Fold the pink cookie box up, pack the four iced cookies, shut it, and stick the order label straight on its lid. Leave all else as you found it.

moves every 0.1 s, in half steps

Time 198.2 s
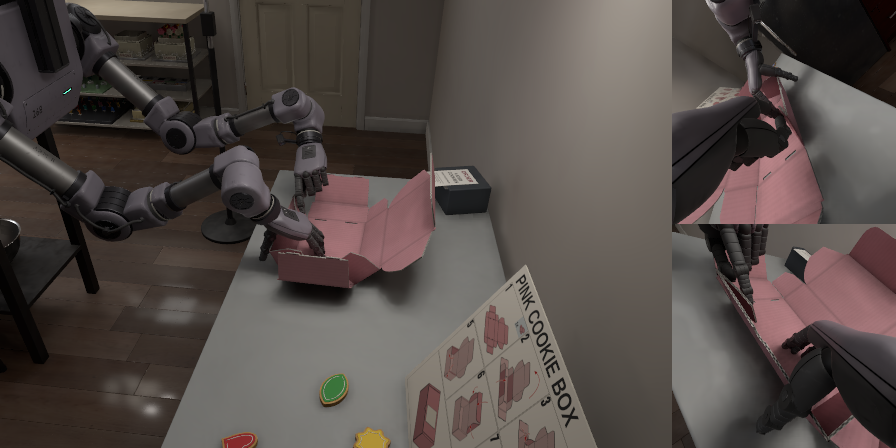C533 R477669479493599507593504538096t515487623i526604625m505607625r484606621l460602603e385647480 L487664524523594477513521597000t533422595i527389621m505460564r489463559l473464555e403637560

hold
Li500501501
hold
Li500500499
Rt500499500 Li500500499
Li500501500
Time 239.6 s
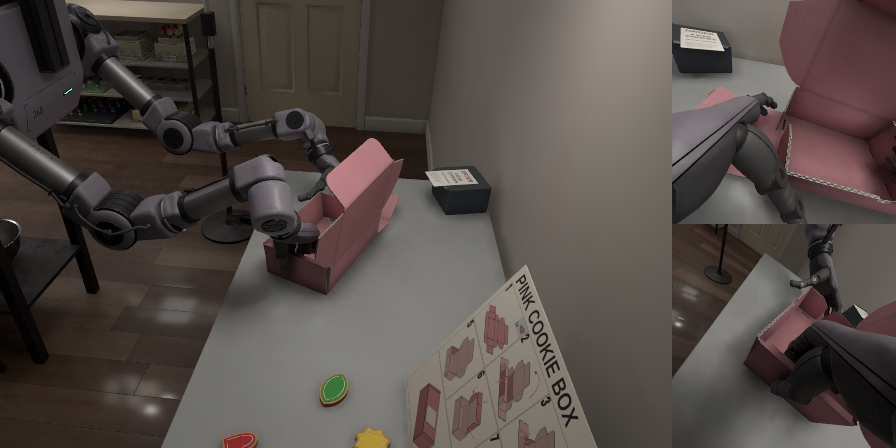C533 R478665463498600498536503593009t515530625i521555624m505554623r488544555l472541551e398636457 L500664512482565426402484510096t506536607i529368605m505367605r481367602l455374581e403635555

R501480496511524499500t502518494i500494497m500499499 Lt506501500
R504488498508534497500 Lt510502500
R497500500507538498500t501517495i499493498m500496499 Lt509502500
R497500500507540498500i500495499m500496499
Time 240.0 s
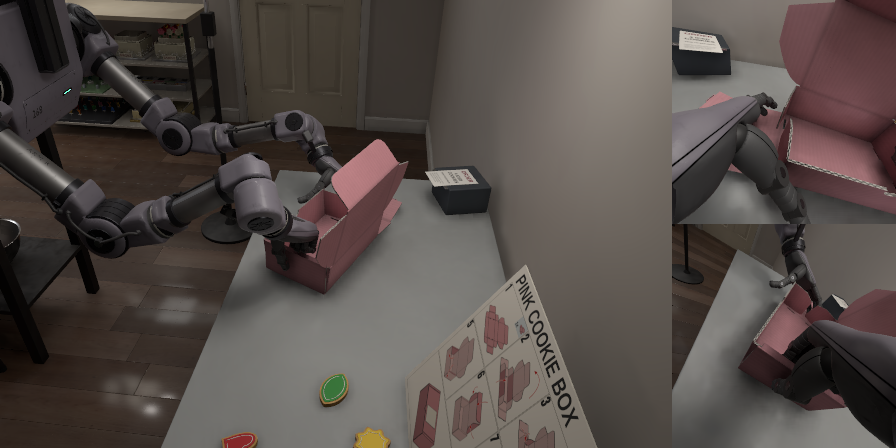C533 R478662462499600503555498583005t515533624i521553623m505554623r488544555l472541551e394640456 L501664512484565426401487510096t513537607i529368605m505367605r481367602l455374581e403635555

R499500502505540497500
R500500500505538497500
R498502499504526498500t503518494i500498499m500495497 Ll500501501
R498502499t504519494
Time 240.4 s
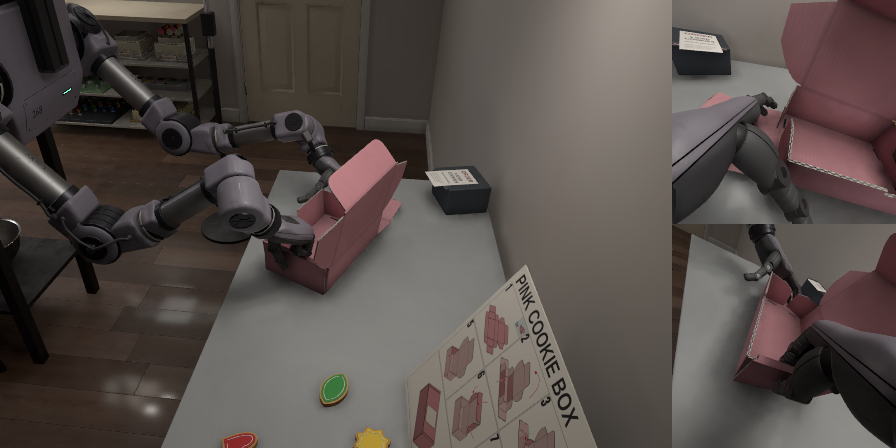C533 R478662462502600505574495567006t512531625i521550623m505554624r488544556l472541551e389645458 L501664512484565426401487510096t515537607i529368605m505367605r481367602l455374581e403635555

Rt505519494i500500499 Ll500501502
Ri500501500 Ll500502502
L500504500l500501502
Rt506519494i500499500 L501492498l500502502
L505478494l500502503
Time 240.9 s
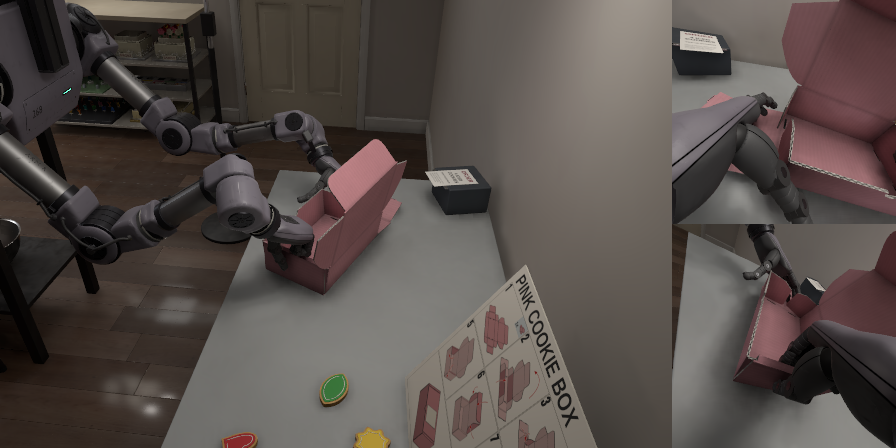C533 R478662462502600505574495567006t513532625i521551623m505554623r488544556l472541551e389645458 L501663512484565426401487510096t515537607i529368605m505367605r481367602l455375582e403635555

Rm500494496 L516476485l500501501
Rt502516495i499493498m500492496 L526486475l500499499
Rm500494497 L521504481l500498498
Ri499490496 L511518493
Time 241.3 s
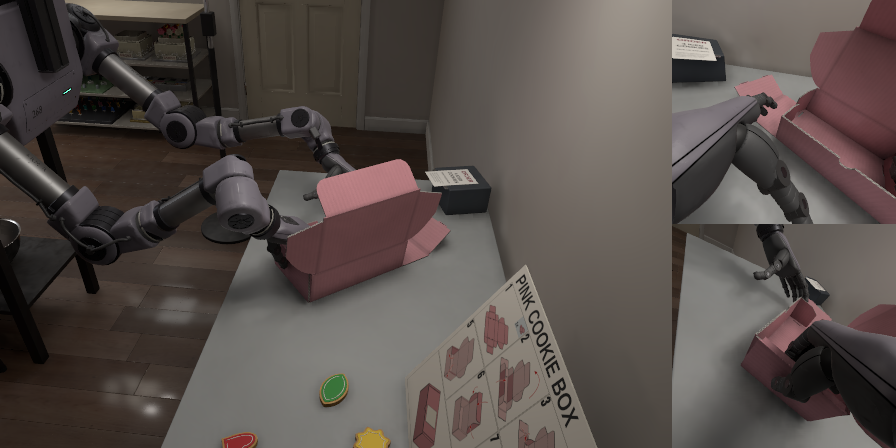C533 R478662462502600506575494566004t517534624i521555625m505553622r488543556l472541551e389645458 L505660508483565426402486510096t515537607i529368605m505367605r481367602l455375582e407629554

R497500500507500495500 L503518500
R496500499512500489500
R495500496513500485500
R497498497514500483500t499515495 L498502499
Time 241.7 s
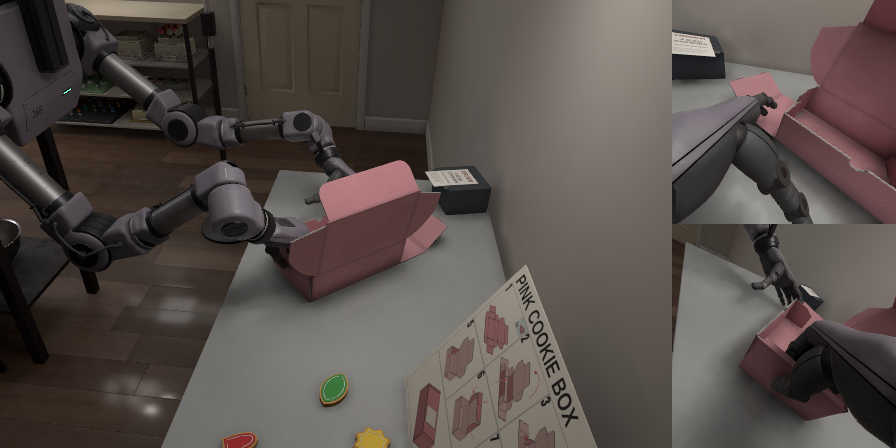C533 R478662462509599513574485565004t517534624i521554624m505553623r488543556l472541551e385648455 L505662508483565426401486510096t515537607i529368605m505367605r481367602l455375582e408629554

R497500497514500483500
R497500497514500483500
R498500499510500488500
hold
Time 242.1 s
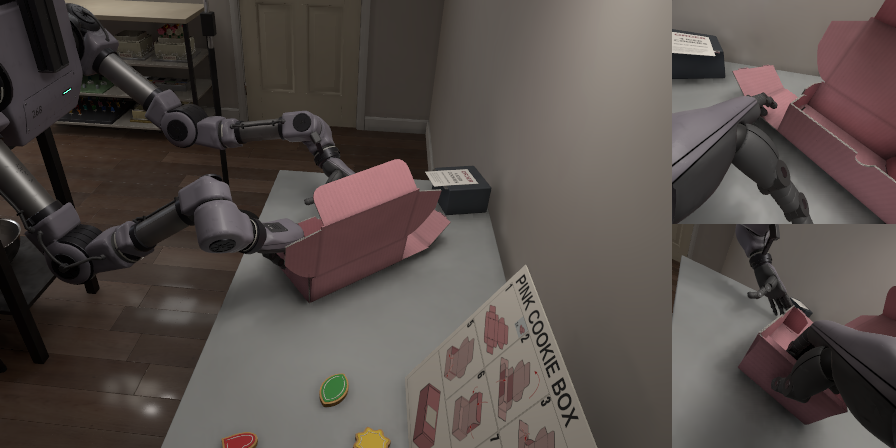C533 R478661462519596521572472563005t516534624i521555624m505553623r488543556l472541551e379651450 L505662508483565426401486510096t515537607i529368605m505367605r481367602l455375582e408629554

hold
hold
hold
Rt498515495i499489495 L500500500
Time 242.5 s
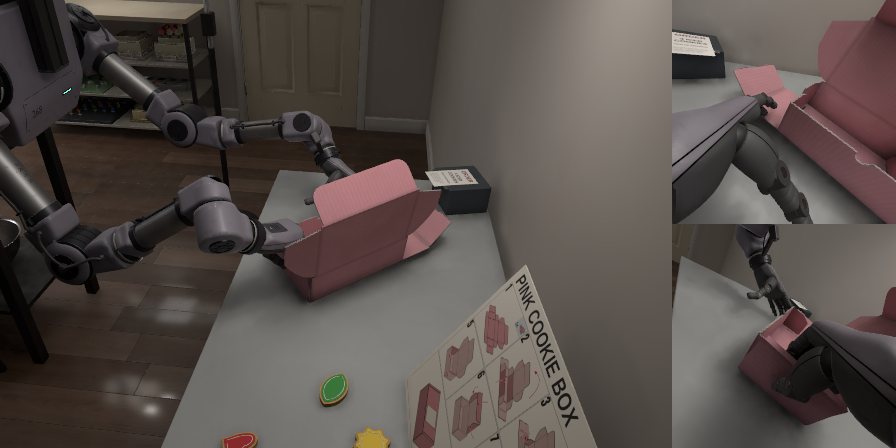C533 R478661462520596522572471563005t516534624i521555624m505553623r488543556l472541551e379651449 L505662508483565426401486510096t515537607i529368605m505367605r481367602l455375582e408629554

L503498500
hold
hold
L500502500
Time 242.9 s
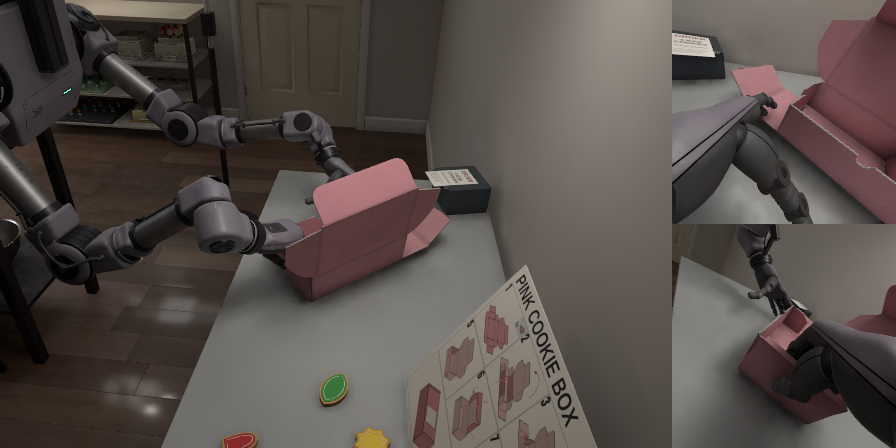C533 R478661462520596522572471563005t516534624i521554624m505553623r488543556l472541551e379651449 L506662508483565426401486510096t515537607i529368605m505367605r481367602l455375582e408629554

hold
L499488502
L492462506
Rt498514496 L488442508
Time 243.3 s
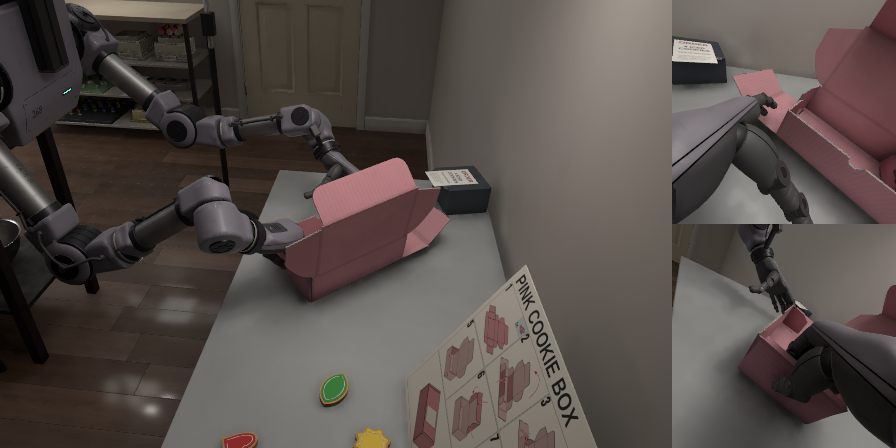C533 R478661462520596522572471563005t516534624i521554624m505553623r488543555l472541551e379651450 L504657509483565426401486510096t515537607i529368605m505367605r481367602l455376582e407630554

L485436508
L487436510
L487436510
L489450509
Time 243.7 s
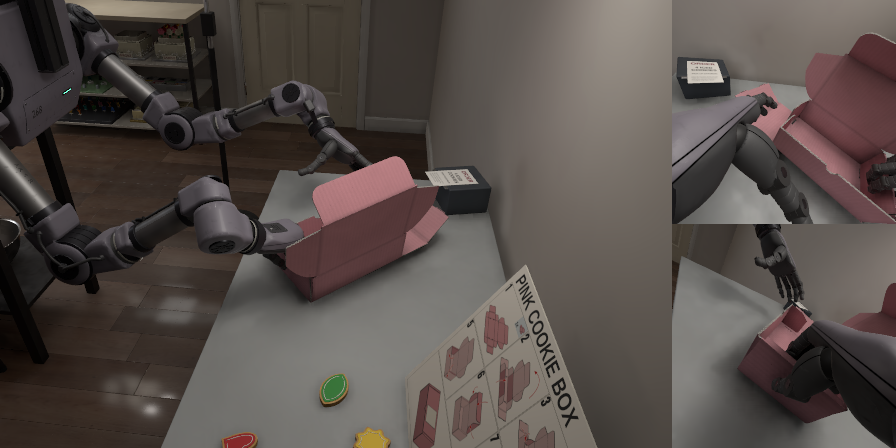C533 R478661462520596522572471563005t515533625i521554624m505553623r488543556l472541551e379651449 L502644511484565426401486510096t515537607i529368605m505367605r481367602l455376582e406631553

L495474503
hold
L500500500
hold
hold
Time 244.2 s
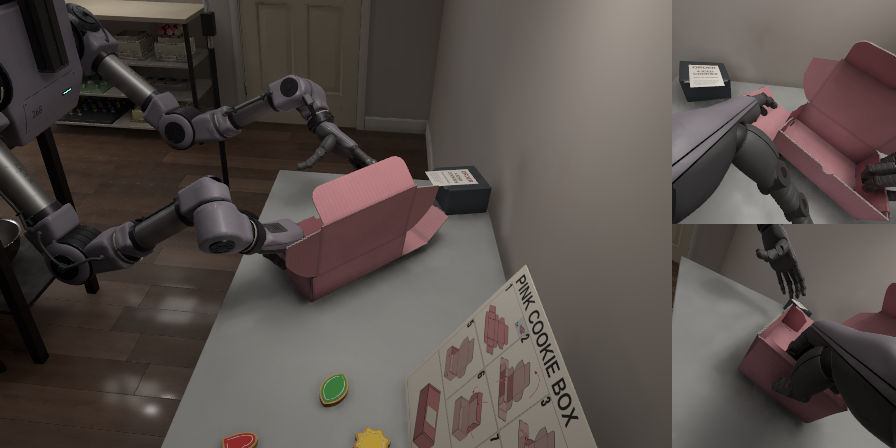C533 R478661462520596522572471563005t515533625i521554624m505553623r488543556l472541551e379651449 L501641511483565426401486510096t515537607i529368605m505367605r481367602l455376582e406630553

Li500499500
Lt515491506i500498499m500499501
Lt544465511i500496498m500495502r500498500
Lt564427499i501494496m500487500r499494499l500501500
Lt548397475i501493495m500485499r499493499l500501502
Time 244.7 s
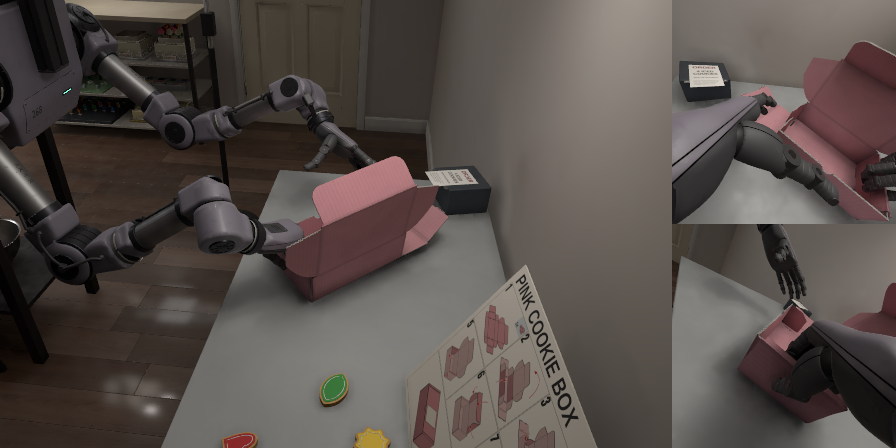C533 R478661462520596522572471563005t515533625i521554624m505553623r488543556l472541551e379651449 L501641511483565426401486510096t559505617i529364602m505360606r481364601l455376583e407630553

Lt501394458m500489497r499491496
Li500497498m500496499r500495497l500499499
Li500498498
Lt490495500i500504504m500506506r500501501
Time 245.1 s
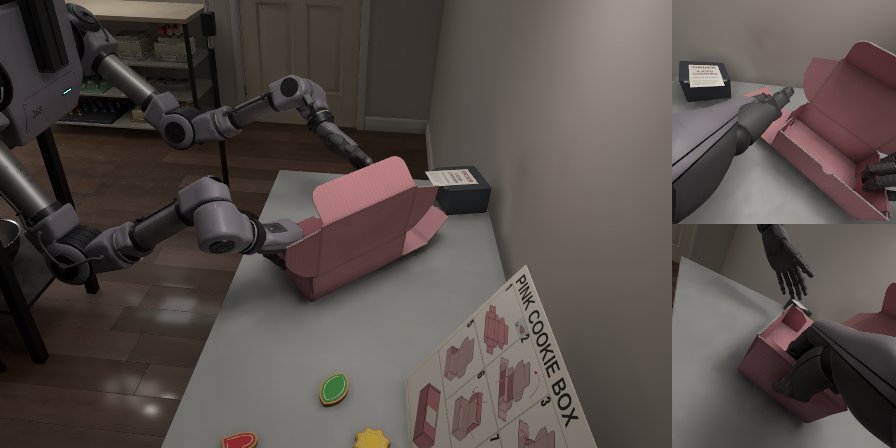C533 R478661462520596522572471563005t515533625i521554624m505553623r488543556l472541551e379651449 L501641511483565426401486510032t564401576i530358598m505349604r480356598l455376584e407630553

Lt495512510i496532524m500541521r502517514l501506506
Lt488526514i493565531m500588507r507569520l508538521
Lt476538509i491584518m500595469r509598487l516574506
Lt465544496i494564503m500561451r506579452l515575473
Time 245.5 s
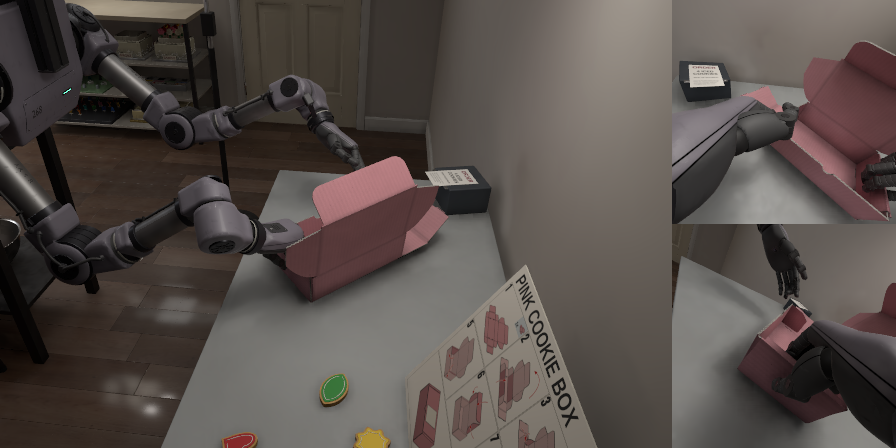C533 R478661462520596522572471563005t515533625i521554624m505553623r488543556l472541551e379651449 L501641511483565426401486510000t549423589i523419629m505437612r487425616l464417604e407630553

Lt474531493i497534495r502535454l509545457
Lt485516494l502513469
Lt494503496m500501496r500501493
L500500500500500497500t498502499i500498501r500500495l500500496
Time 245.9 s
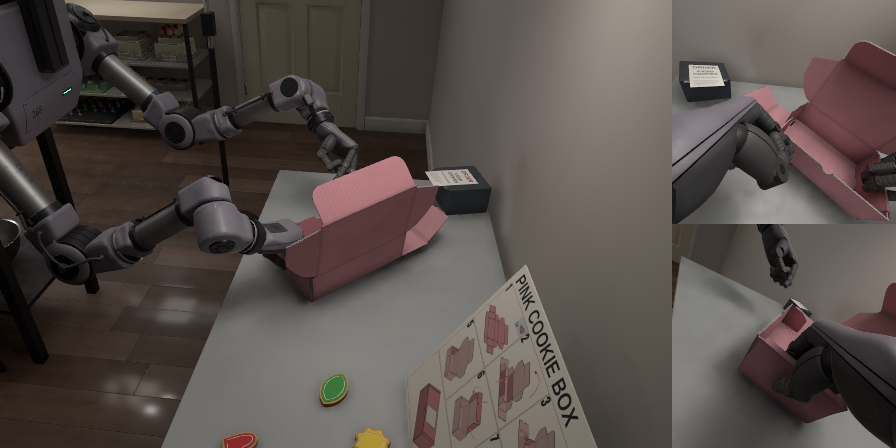C533 R478661462520596522572471563005t515533625i521554624m505553623r488543556l472541551e379651449 L501641511483565426401486510000t523453582i520453624m505456575r489460569l473463561e406630553

R504500498500490500500 L507498501506504487500t498503498i500501500
R508500499499480502500 L514498502512510476500i500501500
R513500498496476502500 L520496501518512470500t499501499
R513500498496476502500 L519498503519510469500
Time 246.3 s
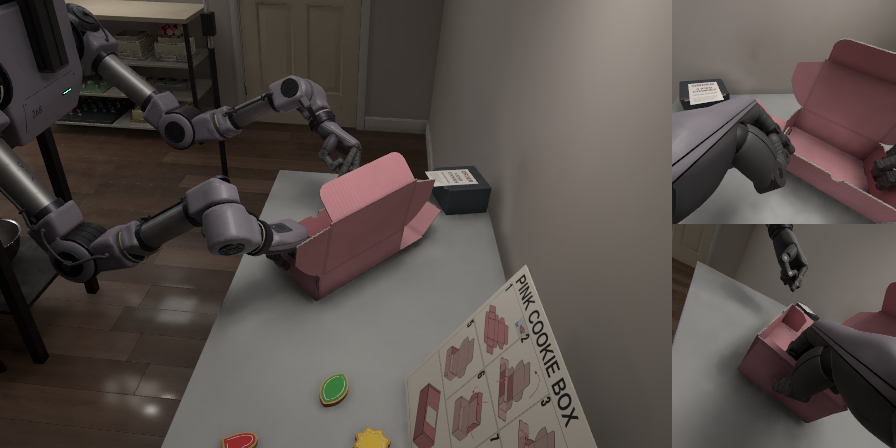C533 R479661462516596522564473572005t515533625i521554624m505553623r488543555l472541551e383648448 L504641512490573432401500515000t521456580i520453625m505457574r489460566l473462559e407630552

R510500498499476502500 L516498503516510469500
R510500498499476502500 L517500502516512469500
R511500499497476500500 L517500502518512470500
R511500499497476500500 L519498503518512470500
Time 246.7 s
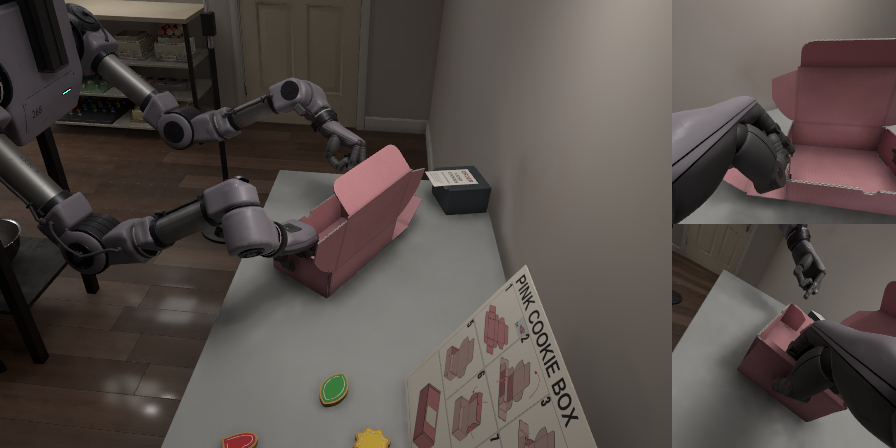C533 R481662461511597522550475583005t515533625i521553624m505553623r488543556l472541551e391641447 L508641513502582443405520525000t521456580i520453625m505457574r489460566l473462559e407629551

R510498501497476500500 L516498503516512469500
R511498499496476502500 L516500503516510469500
R511500499496476502500 L516502503518510470500
R511500499497476503500 L516502503518512470500
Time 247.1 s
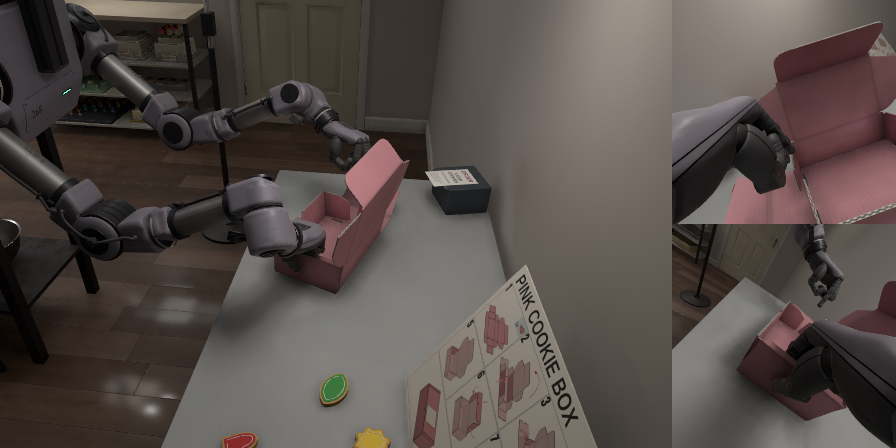C533 R483662461506598521534478591005t515533625i521553624m505553623r488543556l472541551e399633447 L512641514518587454414537537000t521456580i520453625m505457574r489460566l473462559e406630551

R511500499497476503500 L516500503516512469500
R511500499497476500500 L516500503516510469500
R510500501497476500500 L516502503518510470500
R508500499496476502500 L516502503516512472500
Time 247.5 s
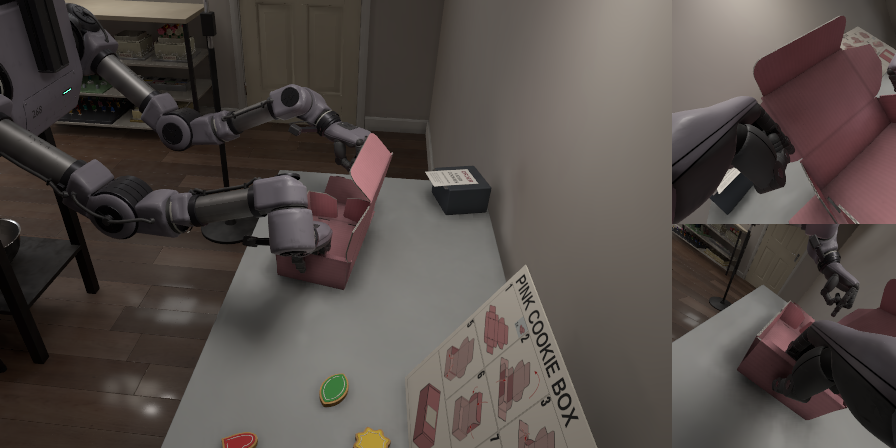C533 R486662461501598520517480597005t515533625i521553624m505553623r488543555l472541551e407621449 L516641515534586463428549549000t521456580i520453625m505457574r489460566l473462559e406630551

R506500500 L510500503510508482500
R503500500499494502500 L504500501504502493500
hold
L498502499
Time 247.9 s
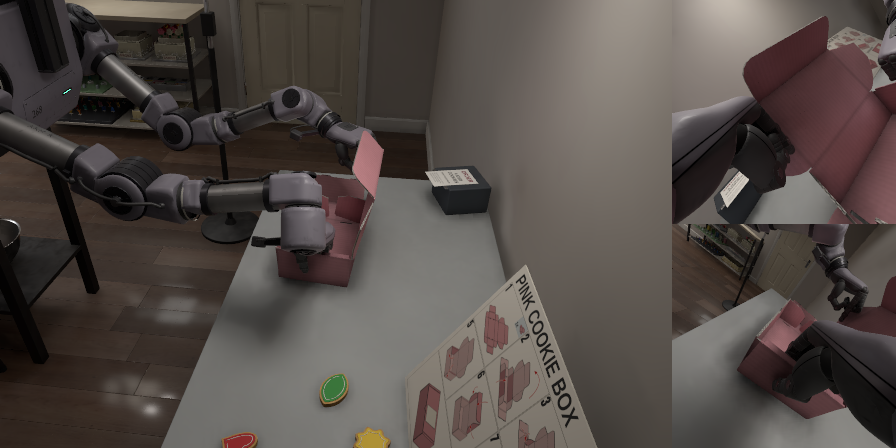C533 R486662461499598518510482598005t514533625i521553624m505553623r488543555l472541551e411614450 L518641515540585466435553554000t521456580i520453625m505457574r489460566l473462559e406630551

L497500500499500502500
L489502501495494512500
R499500502 L479504503490488523500
L473504503489486528500
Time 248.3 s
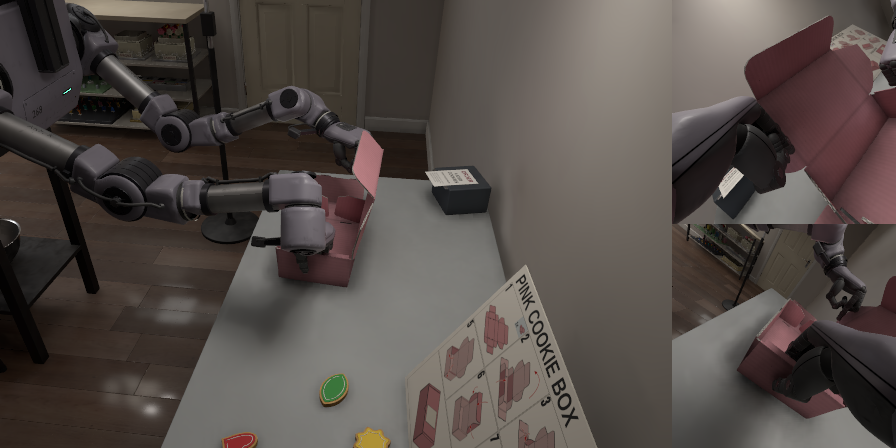C533 R486662461499598518510482598005t514533625i521553624m505553623r488543555l472541551e411614450 L515642515534587464428549549000t521456580i520453625m505457574r489460566l473462559e405631550

L472504505489486528500
Rt501515495 L472504505490484531500
L473504503490484531500
R500500500 L472504502489486528500
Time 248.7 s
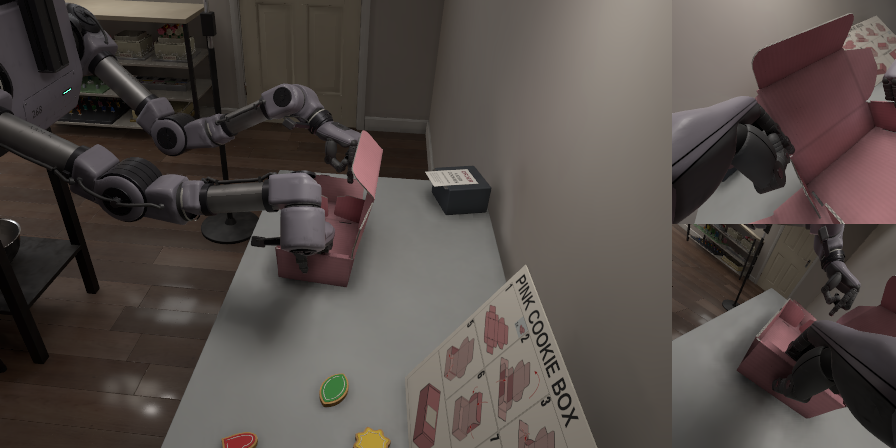C533 R486662461499598518510482598005t514533625i521553624m505553623r488543555l472541551e411614450 L510643516521589461415537538000t521456580i520453625m505457574r489460566l473462559e403633548

L470504504489486528500
L472506505490486531500
L475506505490486531500
L472504505489486528500
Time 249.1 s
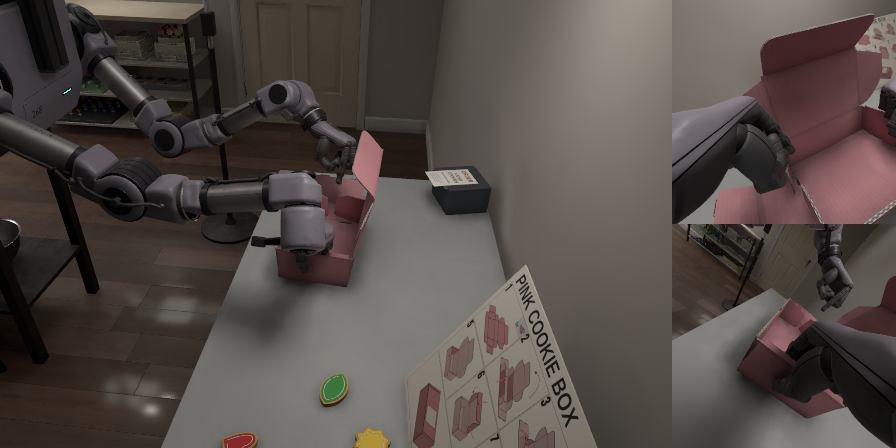C533 R486661461499598518510482598005t515533625i521553624m505553623r488543555l472541551e411614450 L502644517505588454404517524000t521456580i520453625m505457574r489460566l473462559e401634548

L472506505489486528500
L482504503494490519500
hold
hold
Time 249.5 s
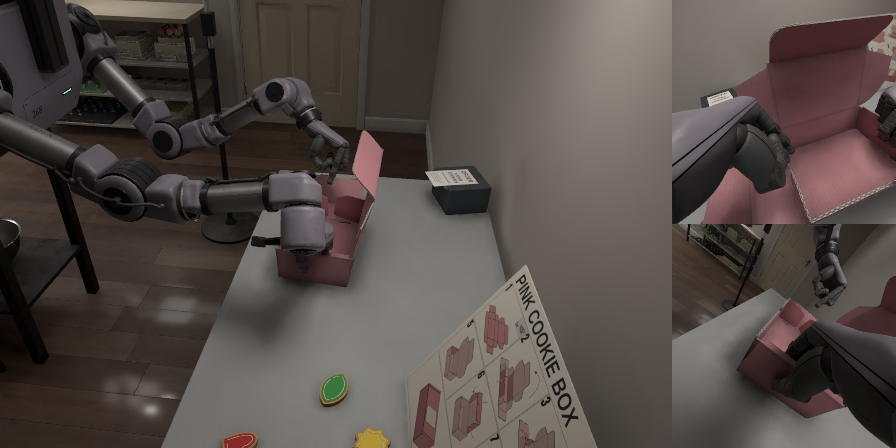C533 R486661461499598518510482598005t515533625i521553624m505553623r488543555l472541551e411614450 L498645517497586449401505516000t521456580i520453625m505457574r489460566l473462559e400635547

hold
Lt500500502i500498501
Lt499501515i501485504m500499510
Lt497516536i503467504m500490530
Lt495544541i504456502m500462547
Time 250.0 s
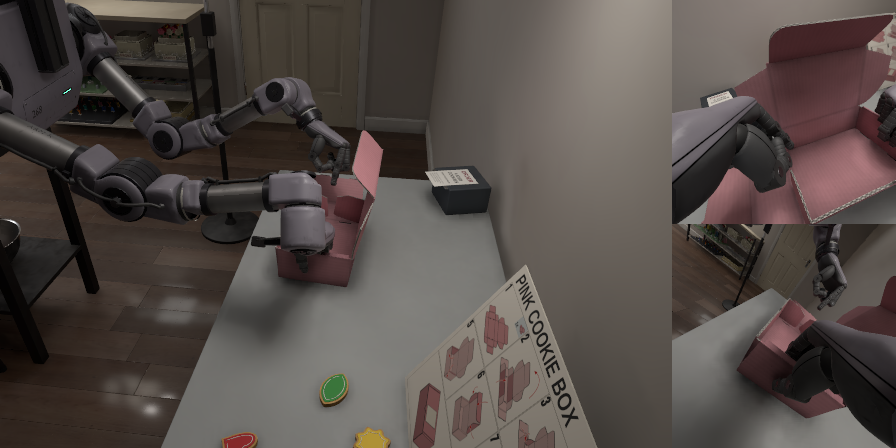C533 R486662461499598518510482598005t515533625i521553624m505553623r488543555l472541551e411614450 L498645517496586449401505516000t520458597i522438628m505456587r489460566l473462559e400634547

Lt496550527i504460497m500447539
Lt497540507m500454518
Lt499519498i502484496m500470503
Lt499508498
